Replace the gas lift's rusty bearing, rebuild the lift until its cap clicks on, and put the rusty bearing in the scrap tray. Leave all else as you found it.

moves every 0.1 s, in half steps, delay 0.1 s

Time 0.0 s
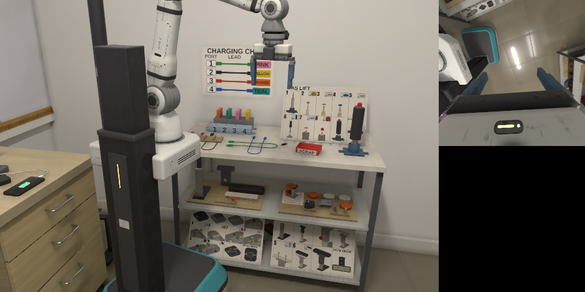C520 R540552534500600499589499454110e459475576

hold
B500500498
B499500492
B497500483
B496500471
R499500497 B495500460
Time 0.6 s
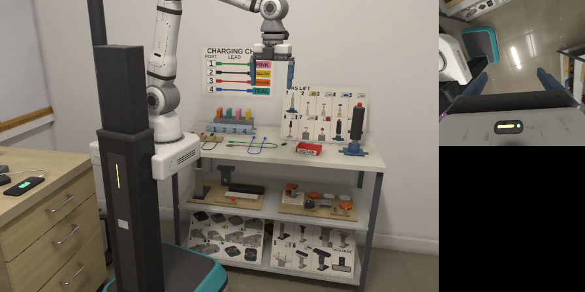C520 R538552530500600499588499452110e459475575

B494501449
B493501439
B492501429
R499500497 B491502420
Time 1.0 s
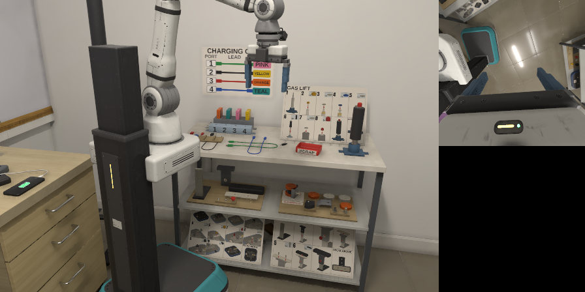C520 R532552518500600499583500444110e458475571

B489503412
B488503405
B489503396
B489504392
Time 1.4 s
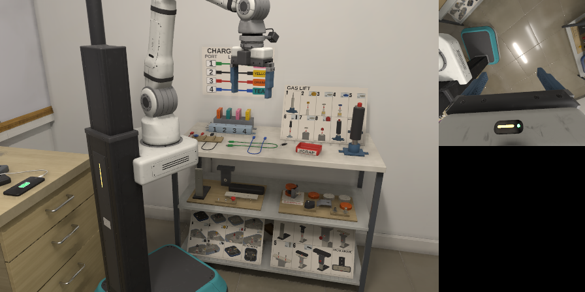C520 R516552493500600499569499427110e455475560

B487508393
B487507391
R500500500500502500500 B489505390
B485511397
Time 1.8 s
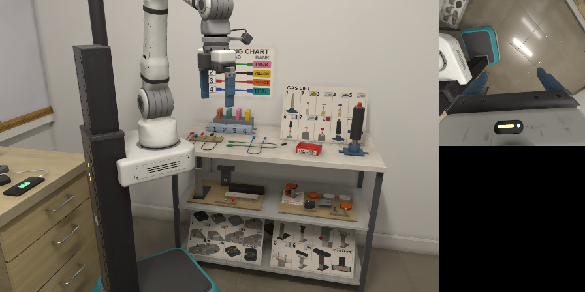C520 R491553468499600500546500411110e450475550

B483513407
B489506417
B489509416
R504502499 B487516429
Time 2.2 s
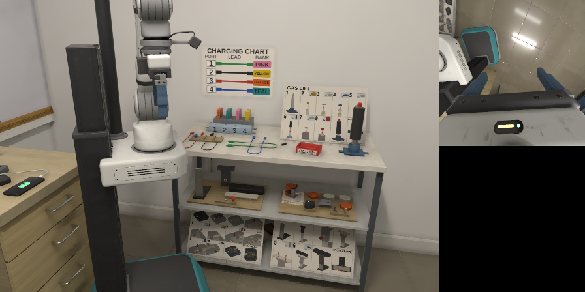C520 R458554451499600501519501402110e439475541

B491512432
B492512430
B491517440
R488492514 B493516443
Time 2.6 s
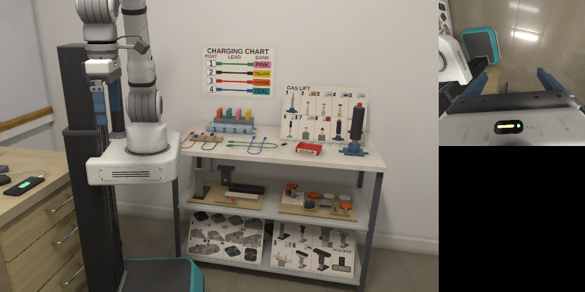C520 R428553446500600500500500400110e429475537

B496515443
R510508490501498502500 B496518451
B496520461
B499518466
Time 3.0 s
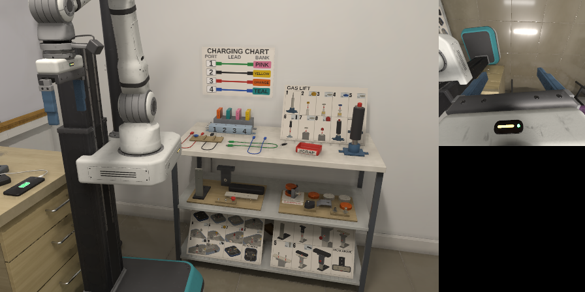C520 R410552445499600499488499401110e424475535

B500519472
B500521480
hold
R503500497 B505521494
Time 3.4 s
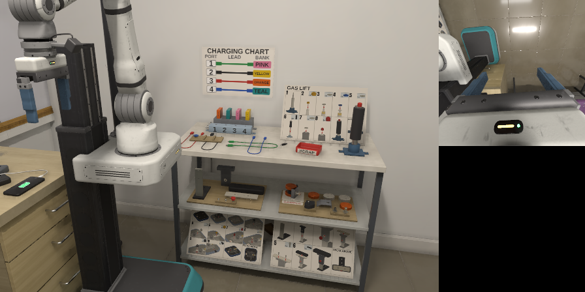C520 R402552445499600499481499402110e421475534

B509521496
B515521495
R503500500 B521520492
B527519488
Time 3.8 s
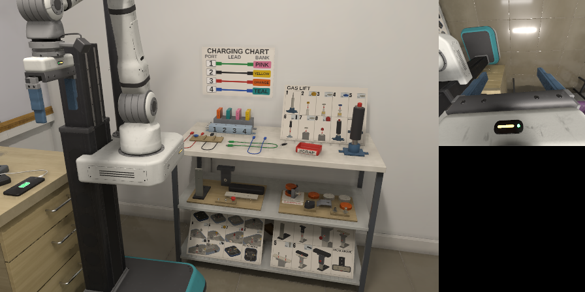C520 R410552444499600499483499401110e427475533

B532518485
B537517484
B541517483
B546516482
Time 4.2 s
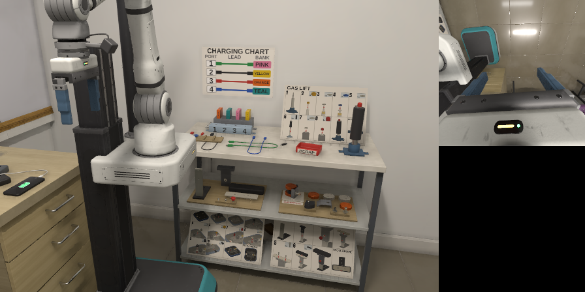C520 R426552442499600499484499401110e442475531

B550515482
R503500497 B553514482
B556513482
B558513482
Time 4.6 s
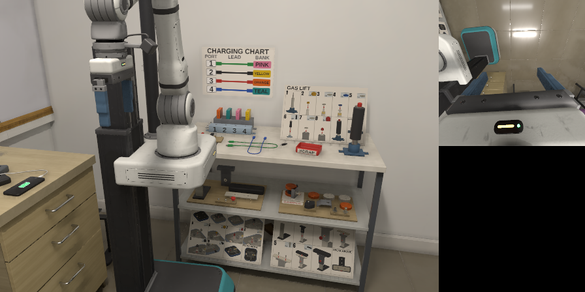C520 R445552438499600499484499401110e458475528

B559512482
B559511482
B558510482
B557509483
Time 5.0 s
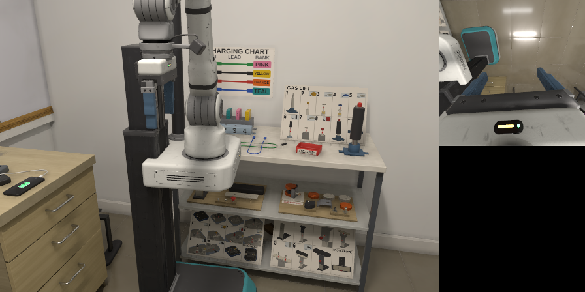C520 R473553434499600500484499401110e488475523

B556509483
B554508483
B550507482
B546507482
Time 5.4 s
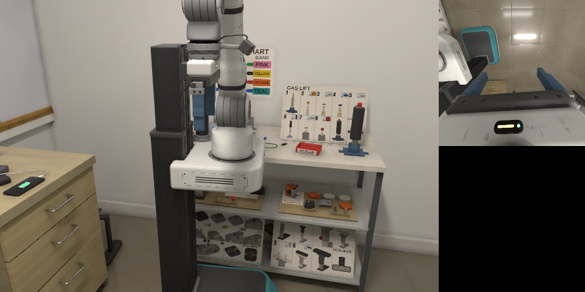C520 R496553430499600500484499401110e511475520

B542506482
B538506482
B532505482
B526505483
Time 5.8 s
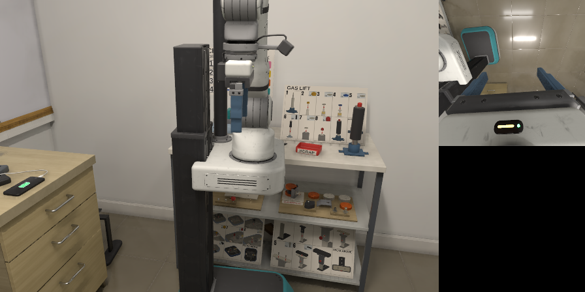C520 R510553428499600500484499401110e524475518

B521505483
B515505483
B508505483
B502504487
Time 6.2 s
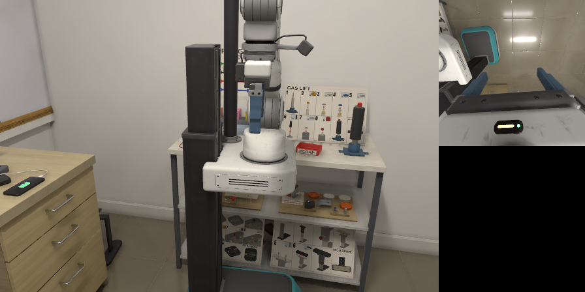C520 R518552427499600500484499401110e533475517

B500504497
B500504509
B500504523
B500504540
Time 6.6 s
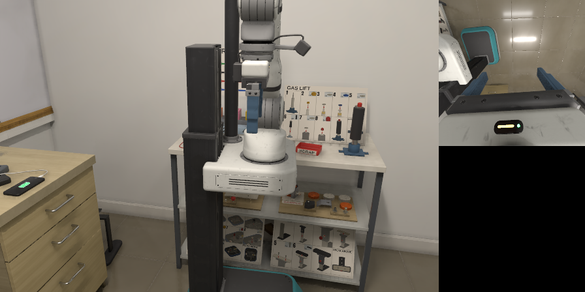C520 R517552427499600500483499401110e533475516

R500500500 B500504554
R504500502 B500504566
B500503576
R500500500 B499503587
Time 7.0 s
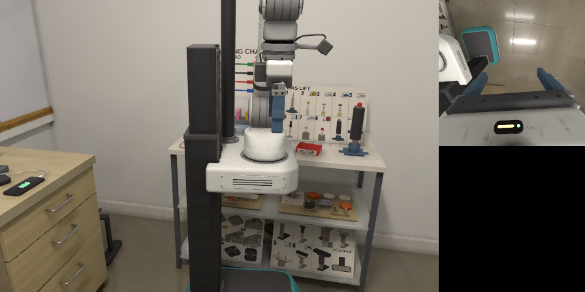C520 R531552428499600499496499400110e536475519

B499502597
R503500501500498500500 B499501603
B499501609
B499500617
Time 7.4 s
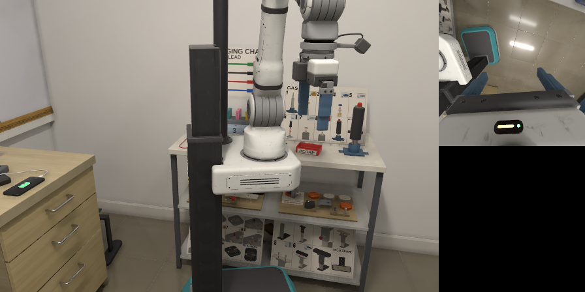C520 R553553433499600499516499401110e540475522

B499499622
B498498623
B499497625
B499496623
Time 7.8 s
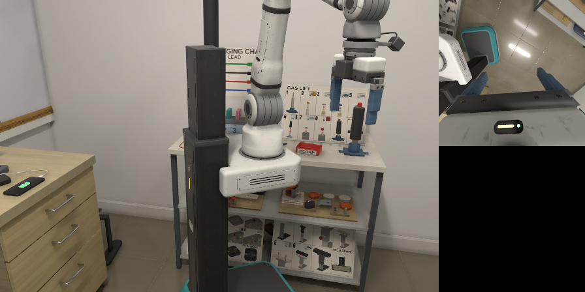C520 R577553444500600499540500408110e543475529

B498494621
B496491615
B499496603
B501496599
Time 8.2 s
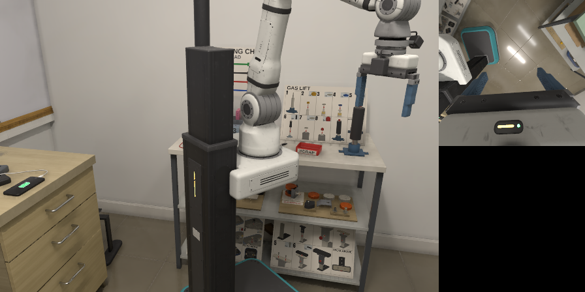C520 R599553462500600500562500422110e544475534

B500492586
B502493579
R500500502 B504494573
B502490561
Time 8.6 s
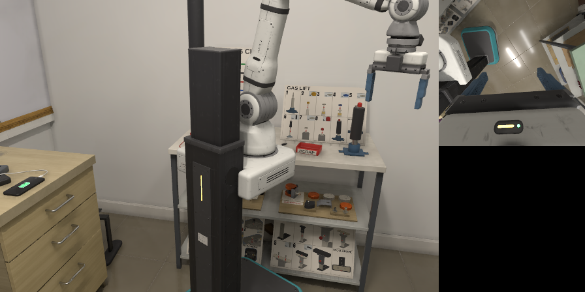C520 R611552479500600499575499434110e544475539

B501490552
R500502494 B502492543
B502491531
R499500496500502500500 B502489519
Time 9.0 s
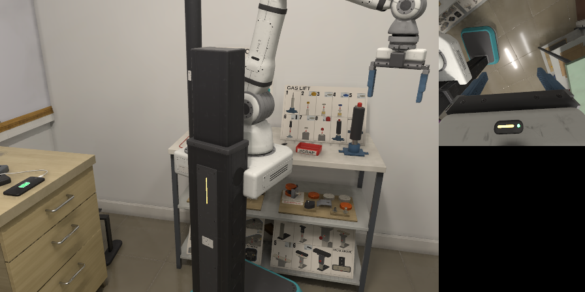C520 R616552486500600499581499442110e543475540

hold
hold
R499500502
hold
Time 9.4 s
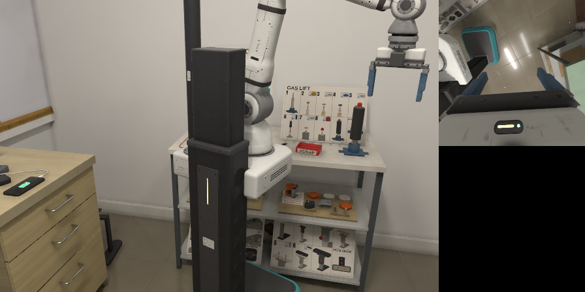C520 R616553487500600499582499442110e543475541

hold
hold
hold
R505504519500500500460 B500500500
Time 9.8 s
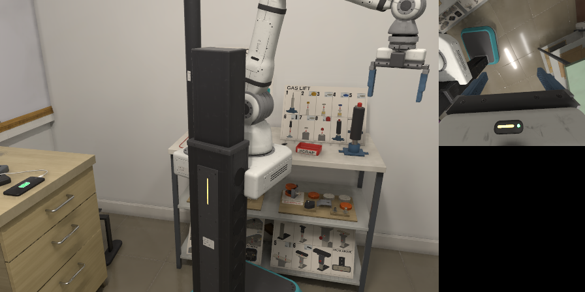C520 R616553487500600499582499442110e543475541

R509508542500500500460
R515512568500500500460
R523516595500500500460
R525520606500500500460
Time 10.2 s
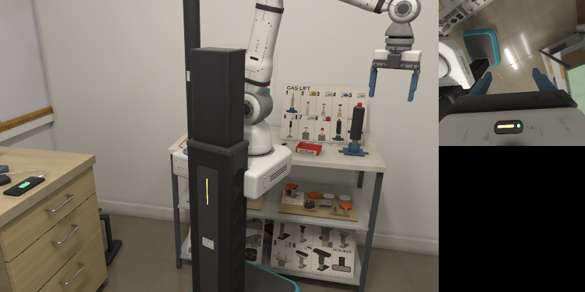C520 R619555498500600499582499442085e541474543

R524520604500500500460
R526520604502500501464
R527520607
R525520606
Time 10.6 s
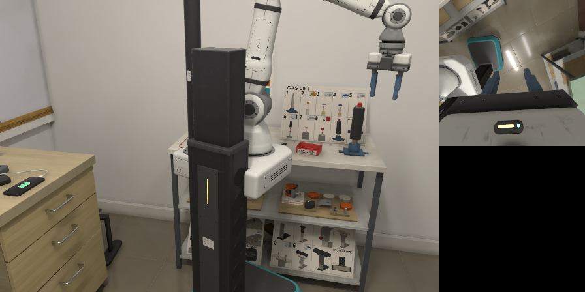C520 R625559521499600499582500442049e540474547

R524520606
R525522606
R527522607
R527522607
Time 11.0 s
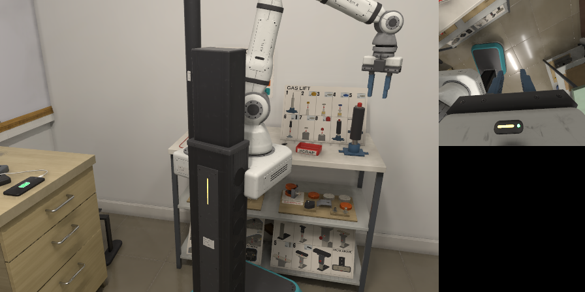C520 R630564544500600499582500442036e543474550

R525520606
R525520606
R527520607
R527522607500502500500
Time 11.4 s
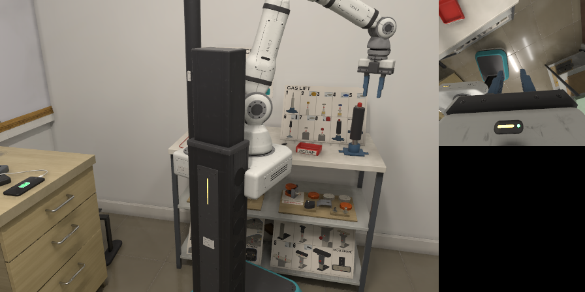C520 R635568567500600499582500442036e549475554

R527522607
R528522605
R528520605503500499500
R527520607
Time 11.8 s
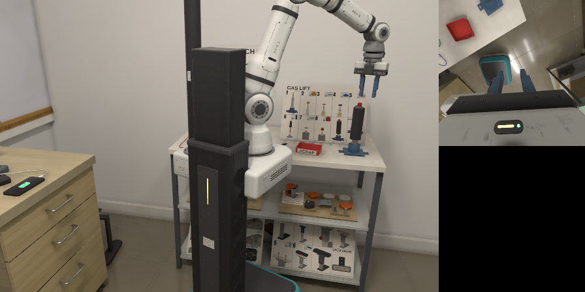C520 R641573589500600498581499441036e559478562

R525522606
R525522606
R527522607
R527522607
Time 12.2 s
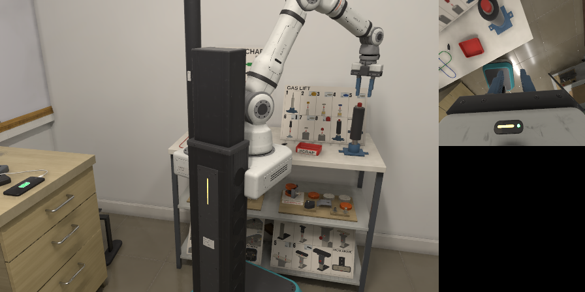C520 R647578615500600499581499441036e571486575

R528522605
R527520603
R523518595
R518514571
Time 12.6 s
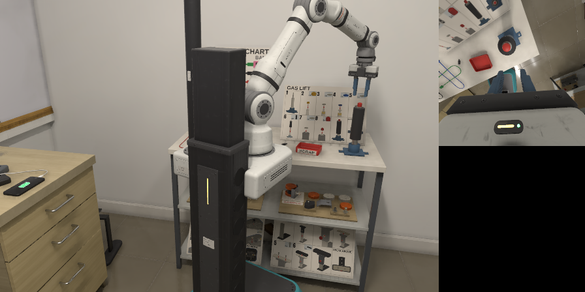C520 R652581635500600499581499441036e578493585

R510508540
R505504519
R503500510
R502502507
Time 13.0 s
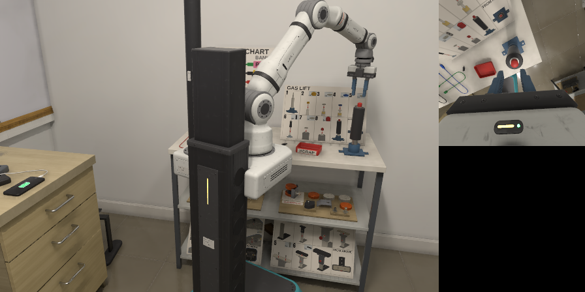C520 R654583643500600499581499441036e582499591

hold
hold
R499498502
hold
hold
